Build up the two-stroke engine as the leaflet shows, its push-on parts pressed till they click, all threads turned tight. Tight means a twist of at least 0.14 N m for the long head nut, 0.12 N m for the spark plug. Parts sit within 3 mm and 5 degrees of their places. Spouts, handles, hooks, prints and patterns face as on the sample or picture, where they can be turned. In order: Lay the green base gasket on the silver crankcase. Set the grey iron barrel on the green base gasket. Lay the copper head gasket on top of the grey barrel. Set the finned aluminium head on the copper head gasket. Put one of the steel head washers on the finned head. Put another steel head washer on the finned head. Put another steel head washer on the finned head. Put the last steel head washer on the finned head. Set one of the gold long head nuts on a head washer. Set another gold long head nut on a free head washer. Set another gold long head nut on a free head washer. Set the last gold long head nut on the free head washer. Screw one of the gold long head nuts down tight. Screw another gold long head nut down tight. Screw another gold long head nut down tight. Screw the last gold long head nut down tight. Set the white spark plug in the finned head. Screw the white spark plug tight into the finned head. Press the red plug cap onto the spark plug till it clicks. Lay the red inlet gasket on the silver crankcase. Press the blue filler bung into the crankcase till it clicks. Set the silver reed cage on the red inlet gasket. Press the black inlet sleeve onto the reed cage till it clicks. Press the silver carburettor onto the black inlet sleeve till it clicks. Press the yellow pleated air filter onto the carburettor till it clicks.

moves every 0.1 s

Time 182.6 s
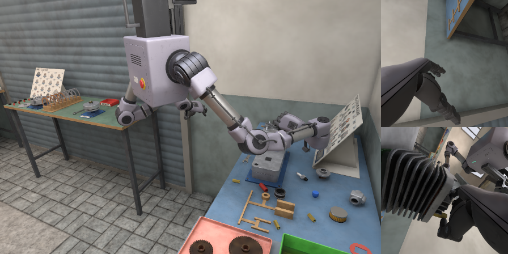C524 R608623528515504599404475516010t515529608i522564610m505544573r489540565l473538559e551609450 L502647616489574567403508475096t515512623i526395624m505394625r484394622l460398603e403620564

R500491500t500497500i500503500m500500501
R500481500
R500474499
R500471500
R500472500
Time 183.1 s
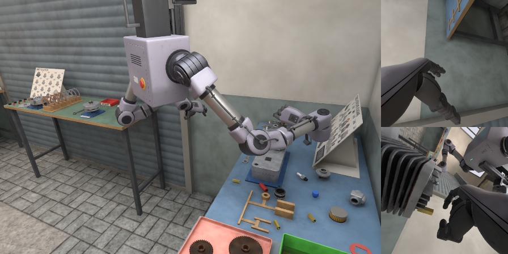C524 R608612528516505599404475516014t515526608i523567610m505543574r489540566l473538559e552608446 L502647616489574567403508475096t515512623i526395624m505394625r484394622l460398603e403620564

R500474500
R500484500
R500495500
hold
hold
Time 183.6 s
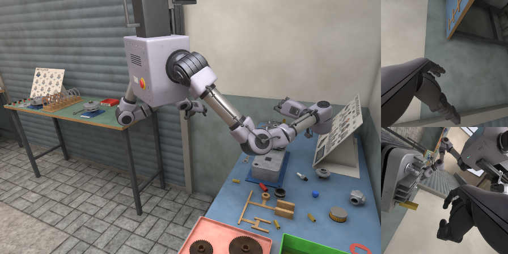C524 R608605528515504599404475516014t515526608i523567610m505543574r489540566l473538559e552606444 L502647616489574567403508475096t515512623i526395624m505394625r484394622l460398603e403620564

B500500499
B500504493
B499510482
B498518468
B498524456
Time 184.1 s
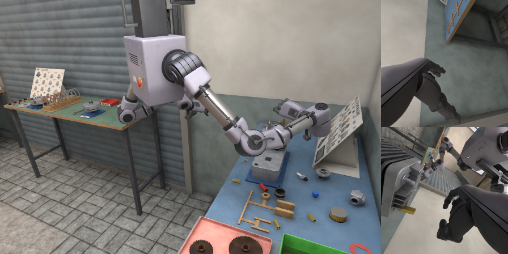C524 R606605522522504597406475523014t515526608i523567610m505543574r489540566l473538559e546606443 L506647617494574567402508482096t515512623i526395624m505394625r484394622l460398603e404620570

B498530446
B498535437
B498539430
B499541427
B499542424
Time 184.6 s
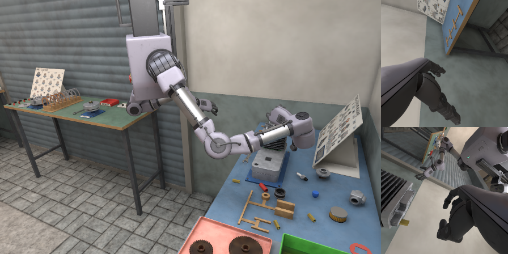C524 R594605503546504589414475545014t515526608i523567610m505543574r489540566l473538559e518606441 L521647621511574567401508507096t515512623i526395624m505394625r484394622l460398603e410621599

B498541426
B498540428
B498536435
B498532441
B499526452
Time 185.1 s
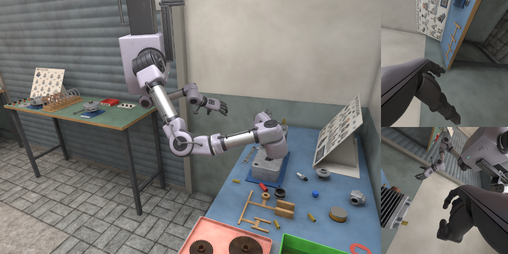C524 R578605489567504575428475565014t515526608i523567610m505543574r489540566l473538559e488606447 L537647620527574562405508531096t515512623i526395624m505394625r484394622l460398603e424621628

B499520463
B499513476
B499506489
hold
hold
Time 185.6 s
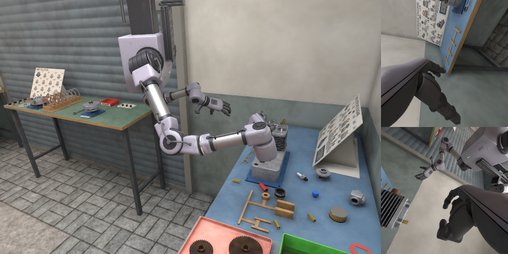C524 R574605485571504570432475569014t515526608i523567610m505543574r489540566l473538559e479606451 L540647619531574560408508537096t515512623i526395624m505394625r484394622l460398603e430620636

hold
hold
R497506500499503504500
R494511498499505509500
R490515498499507513500
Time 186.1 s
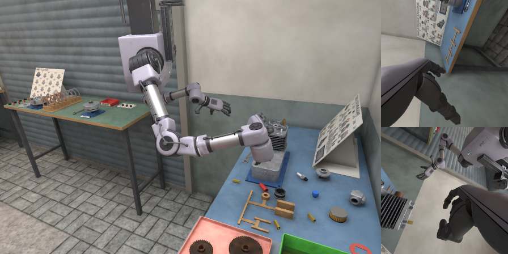C524 R572609485574511567438470573014t515526608i523567610m505543574r489540566l473538559e476607450 L540647619531574560407508537096t515512623i526395624m505394625r484394622l460398603e430620636

R490517498498509514500
R490519498498509515500
R489519497498509516500
R490519497498509516500
R490519498498509515500
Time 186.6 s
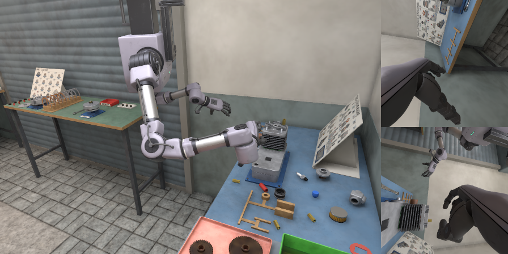C524 R567620483577536553462459583014t515526608i523567610m505543574r489540566l473538559e463607446 L540647619531574560407508537096t515512623i526395624m505394625r484394622l460398603e430620636

R490519498498510515500
R490519498498510516500
R491519498498509516500
R491519498498509516500
R491520498498509516500
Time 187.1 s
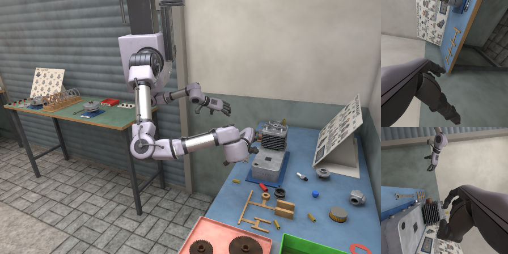C524 R561631481571560538491455589014t515526608i523567610m505543574r489540566l473538559e453607444 L540647619531574560407508537096t515512623i526395624m505394625r484394622l460398603e430620636

R490520498498509516500
R491519498498509516500
R492518498498509515500
R492519497498510515500
R492520497497510515500
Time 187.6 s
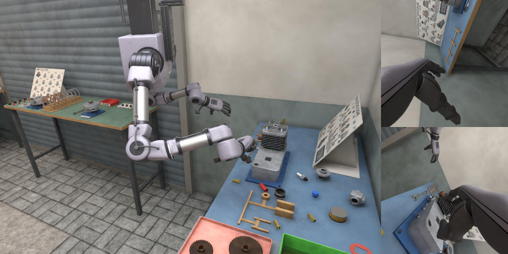C524 R556643479555580524519460590014t515526608i523567610m505543574r489540566l473538559e447610448 L540647619531574560407508537096t515512623i526395624m505394625r484394622l460398603e430620636

R491520498497509516500
R492520498498509516500
R492520498498510516500
R492520498498510516500
R492520498498509516500
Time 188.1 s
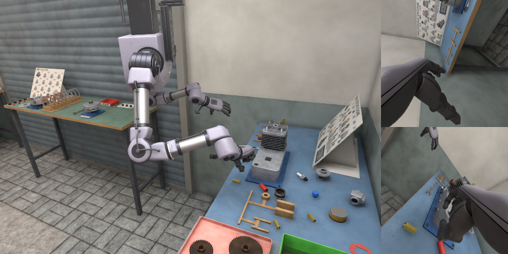C524 R551654478532594512545473585014t515526608i523567610m505543574r489540566l473538559e446616456 L540647619531574560407508537096t515512623i526395624m505394625r484394622l460398603e430620636

R493520497498509516500
R493519497498509514500
R494517498498508513500
R494516498498507513500
R495515498498506511500
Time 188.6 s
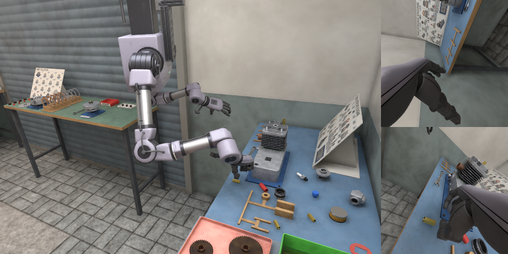C524 R546665476508600506562490578014t515526608i523567610m505543574r489540566l473538559e450621465 L540647619531574560407508537096t515512623i526395624m505394625r484394622l460398603e430620636

R496515498498504508500
R498515499499503505500
R499509500
hold
hold
hold
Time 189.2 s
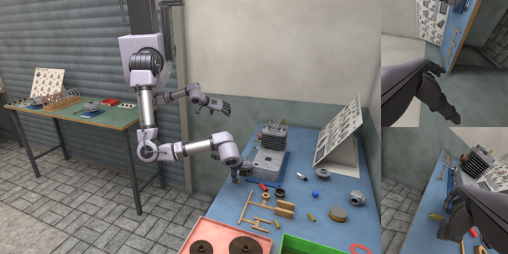C524 R545669476502600504566495575014t515526608i523567610m505543574r489540566l473538559e451623469 L540647619531574560407508537096t515512623i526395624m505394625r484394622l460398603e430620636

hold
R501508500
R501515499
R500516499
R500512500
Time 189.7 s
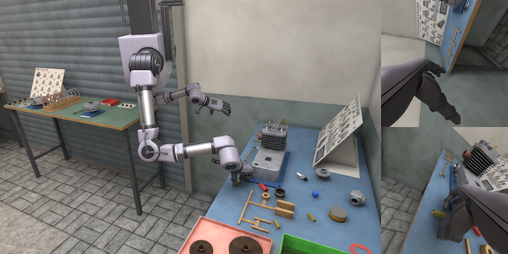C524 R545675475502600505566495575014t515526608i523567610m505543574r489540566l473538559e452624470 L540647619531574560408508537096t515512623i526395624m505394625r484394622l460398603e430620636

R500507500
hold
Rt500499501
hold
Rt500501501i500498500
Rt500505501i500495500
R499501501
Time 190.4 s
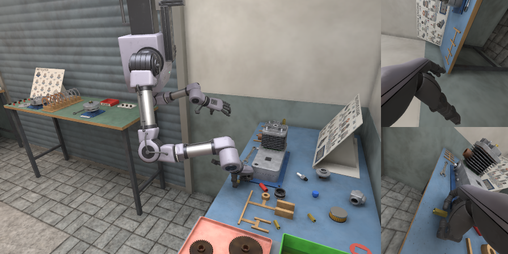C524 R545675475502600504566496575011t516528608i522564610m505543574r489540566l473538559e452624471 L540647619531574560407508537096t515512623i526395624m505394625r484394622l460398603e430620636

Ri500495500
Ri500495500
Ri500495500
R500501500t500502500i500495500
Rt500503500i500497500
Rt500501499i500498498
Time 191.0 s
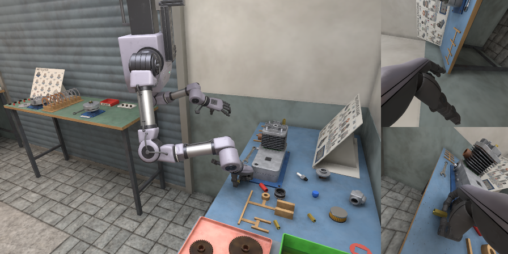C524 R545675475502600504566495575004t516531608i522557610m505543574r489540566l473538559e452624471 L540647619531574560407508537096t515512623i526395624m505394625r484394622l460398603e430620636

Rt500504498i499495496m500500497r500500498l500500498
Rt501507497i500493495r500500497
Rm500500497l500500497
Rt501508497i499493497m500500497r500500497
Rm500500497r500500497l500500498
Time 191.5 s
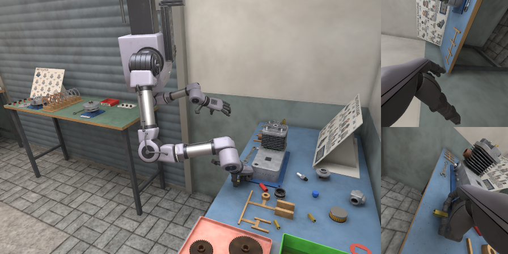C524 R545676475502600504566495575003t515532607i522555608m505544570r489540563l473538556e452624471 L540647619531574560408508537096t515512623i526395624m505394625r484394622l460398603e430620636

Rt501508497i499494498m500500497l500500498
R500499500t502509497m500500497r500500497l500500498
R500492500
R500485499499500500500i499493498m500500497r500501497l500501498
R498482497496503498500
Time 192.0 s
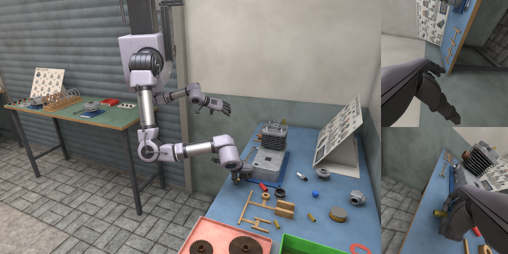C524 R545672475502600504566496575002t515533608i522555609m505544566r489540558l473538554e452624470 L540647619531574560407508537096t515512623i526395624m505394625r484394622l460398603e430620636

R496482494492505497500i499493497m500500497l500501498
R494482491490507496500m500501498r500501499
R494481489488509494500
R493480489486510493500m500501499r500501499l500501499
R492480489486510494500
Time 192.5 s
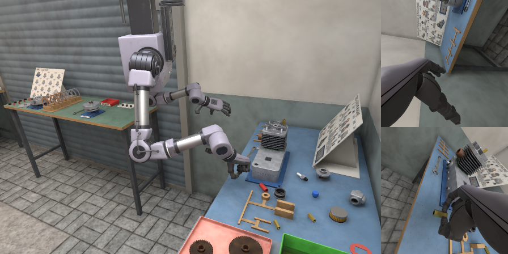C524 R543662469511598483576503565002t515533608i522555609m505545563r488542556l473539552e442624471 L540647619531574560407508537096t515512623i526395624m505394625r484394622l460398603e430620636

R493479489486510494500
R494479488485510494500
R493480488485510494500
R493481489485510493500
R493480488485510493500
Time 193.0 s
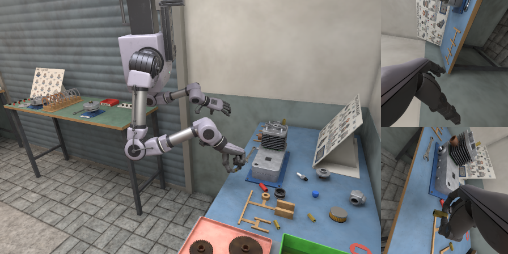C524 R539650462516588456587508548003t515533608i522555609m505545563r488542556l472540551e435626482 L540647619531574560407508537096t515512623i526395624m505394625r484394622l460398603e430620636

R494480488485510494500
R494481487485510494500
R494481488485510494500
R494481488485510494500
R495481488485510493500
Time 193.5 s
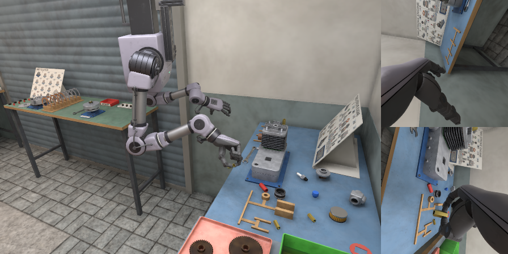C524 R536639454515571431596507528003t515533608i522555609m505545563r488542556l472540551e433628497 L540647619531574560407508537096t515512623i526395624m505394625r484394622l460398603e430620636

R495481487485511493500
R494481487485511494500
R494480487485510494500
R495481487485510494500
R495481487485510493500
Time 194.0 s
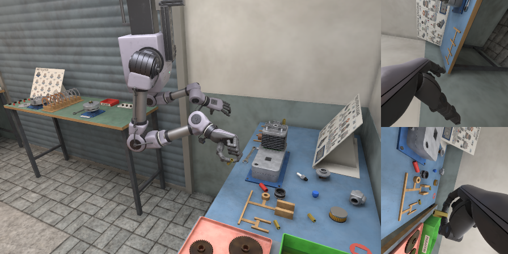C524 R532627446507548412600500508003t515533608i522555609m505545563r488542556l472540551e432628504 L540647619531574560407508537096t515512623i526395624m505394625r484394622l460398603e430620636

R495480486485510493500
R495481486485510494500
R495481485485511494500
R495481486485510493500
R495480486485510493500
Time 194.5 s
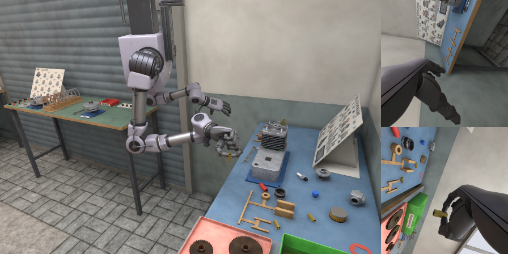C524 R529616439494522403599486491003t515533608i522555609m505545563r488542556l472540551e432628498 L540647619531574560408508537096t515512623i526395624m505394625r484394622l460398603e430620636

R495482487486510494500
R496483488487509495500
R496485489489508495500
R497488490491506496500
R498493494494504498500
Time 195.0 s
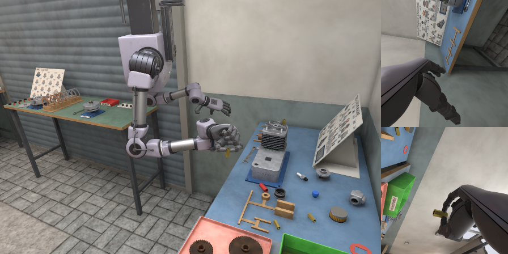C524 R526606432480501402594473480003t515533608i522555609m505545563r488542556l472540551e435627488 L540647619531574560408508537096t515512623i526395624m505394625r484394622l460398603e430620636

hold
hold
hold
hold
B500500506
B500500515
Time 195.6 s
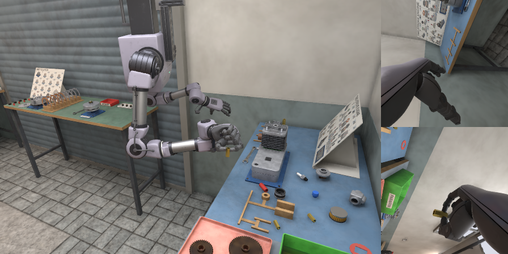C524 R527605432479499402594472480003t515533608i522555609m505545563r488542556l472540551e436627487 L540647620530574560407508537096t515512623i526395624m505394625r484394622l460398603e430620635

B500500527
B500500537
B500500547
Rt503509496r500501500l500501500 B500500554
B500500563
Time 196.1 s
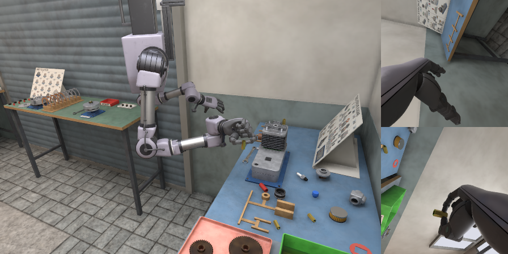C524 R545605446494499400596472494003t515533608i522555609m505545563r488542556l472540551e447627486 L530647633521574564403508522096t515512623i526395624m505394625r484394622l460398603e418620632

B500500569
B500500573
B500500577
B500499579
B500499579
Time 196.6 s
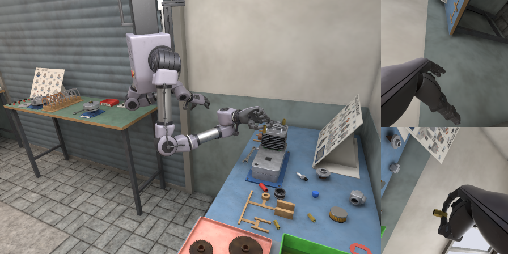C524 R570605474519499402594472518003t515533608i522555609m505545563r488543556l472541551e467627489 L509647652505574567400508497096t515512623i526395624m505394625r484394622l460398603e399620621

B500500576
B500500573
B500500568
B500500563
B500500556
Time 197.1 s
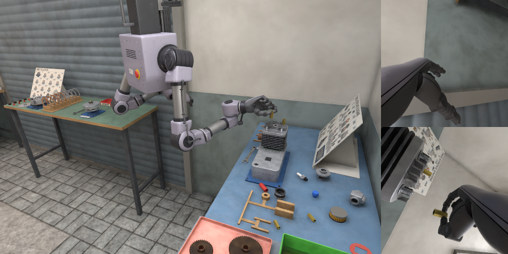C524 R590605514547499412585472545003t515533608i522555609m505545563r488543556l472541551e485627497 L478647666484574565406508468096t515512623i526395624m505394625r484394622l460398603e384620606

B500500546
B500500537
B500500527
B500500517
hold
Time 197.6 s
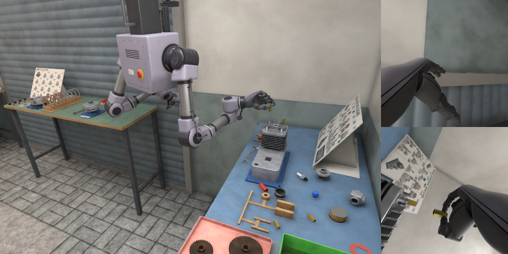C524 R595605532558499418578472556003t515533608i522555609m505545563r488543556l472541551e493627503 L465647669476574563410508456096t515512623i526395624m505394625r484394622l460398603e379620598

hold
R500502500 B500500500
R500511499
R500521499
R500523499
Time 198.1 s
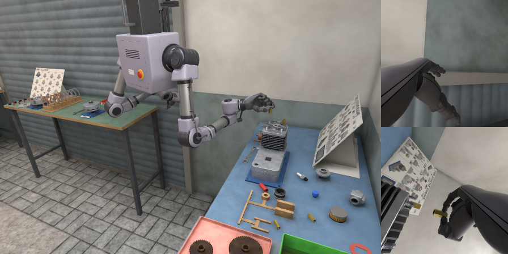C524 R595609533558499419578472556003t515533608i522555609m505545563r488543556l472541551e492627502 L464647669476574563411508456096t515512623i526395624m505394625r484394622l460398603e379620597

R500520499
R500511500
hold
R500501500
hold
R500500500
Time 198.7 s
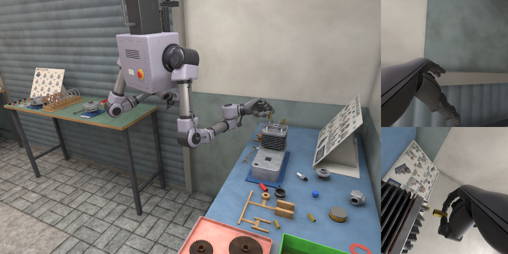C524 R595616533558499419578472556003t515533608i522555609m505545563r488543556l472541551e491627501 L464647669476574563411508456096t515512623i526395624m505394625r484394622l460398603e379620597

hold
hold
R500502500
R500505500501500499500
R501506500
R501505499501500499500
